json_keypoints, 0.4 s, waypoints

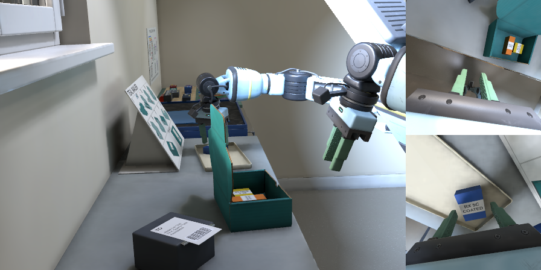R 610 -515 864, -11 -13 -99, 79 -61 0, 76. L 455 229 999, 26 -22 -94, 0 -97 23, 30. Base. Camera 788 1132 1282, -8 -97 -23, -99 9 -4
{"right": {"points": [622.7, -498.8, 982.6, 571.6, -485.3, 864.6, 647.7, -544.4, 864.2]}, "left": {"points": [423.3, 255.3, 1111.6, 454.6, 204.8, 1004.4, 454.4, 253.8, 993.0]}, "base": [0.0, 0.0, 0.000]}

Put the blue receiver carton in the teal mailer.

{"right": {"points": [621.8, -499.2, 957.5, 571.0, -486.2, 839.3, 647.4, -544.9, 839.3]}, "left": {"points": [423.1, 254.4, 1111.2, 454.7, 204.6, 1003.8, 454.5, 253.7, 992.7]}}
